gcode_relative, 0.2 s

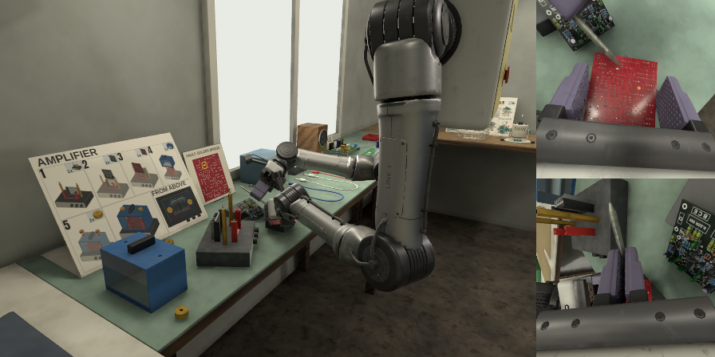R 496 2 839, 11 82 -56, 54 -52 -66, 5. L 409 6 797, 59 -61 -53, -72 -69 0, 75. Base. Camera -113 850 1209, 53 -79 -29, -83 -56 0

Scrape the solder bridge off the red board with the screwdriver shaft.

T1 G91 G1 X-0.1 Y0.1 Z-0.5 A0.0 B0.0 C0.0 S0.3
T2 G91 G1 X0.7 Y-0.5 Z0.0 A-0.1 B-0.2 C0.0 S65.0
